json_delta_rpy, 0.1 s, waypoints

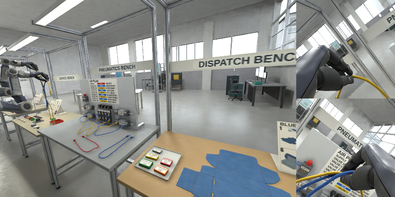R 575 3 1412, 67 0 -74, 74 0 67, 0, tips 11 42 124, 18 54 126, 4 57 124, -13 50 122, -28 51 109. L 622 346 1540, 67 -1 -74, -74 0 -67, 0, tips 17 -40 126, 22 -55 127, 4 -54 123, -13 -49 122, -27 -51 109. Base. Camera 64 -1510 1416, 83 53 -19, 53 -85 -6

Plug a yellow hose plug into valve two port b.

{"right": {"position": {"x": -1.2, "y": -2.4, "z": 0.7}, "rotation": {"roll": 0.1, "pitch": 0.2, "yaw": 0.1}, "grip": 0.01, "thumb": {"thumb_x": 7.0, "thumb_y": 27.3, "thumb_z": -12.2}, "index": {"index_x": 1.7, "index_y": -16.3, "index_z": -6.7}, "middle": {"middle_x": 0.4, "middle_y": -5.7, "middle_z": -2.5}, "ring": {"ring_x": 0.3, "ring_y": -1.7, "ring_z": -0.7}}, "left": {"position": {"x": -1.2, "y": -2.8, "z": 1.3}, "rotation": {"roll": 0.3, "pitch": -0.1, "yaw": 0.0}, "grip": 0.01, "thumb": {"thumb_x": 1.8, "thumb_y": -30.8, "thumb_z": -14.0}, "index": {"index_x": -2.0, "index_y": 16.9, "index_z": -6.9}, "middle": {"middle_x": 0.4, "middle_y": 3.3, "middle_z": -1.1}}, "base": {"forward": 4.2, "left": 16.6, "turn_left": 0.0}}
